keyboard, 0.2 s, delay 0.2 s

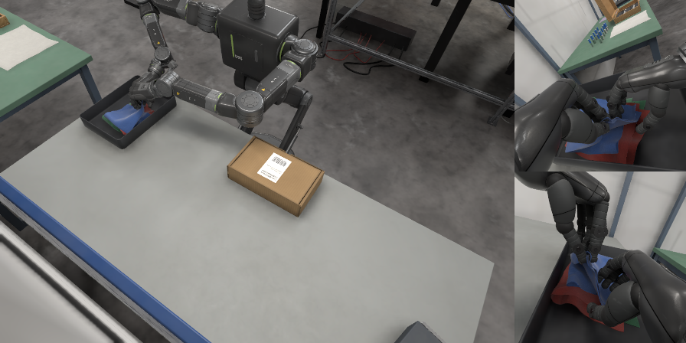R -440 1000 1072, -4 80 -60, -72 -44 -54, 32, tips 15 23 124, 21 71 126, 4 70 126, -12 71 122, -28 73 109. L -431 946 1036, -25 94 22, 94 29 -16, 0, tips 13 -38 125, 21 -51 126, 5 -52 126, -12 -47 122, -28 -49 109. Base. Camera 1883, 2 80 59, 100 -3 0

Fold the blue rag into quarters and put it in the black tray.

R> a4 r1 x1 L> i1 j1
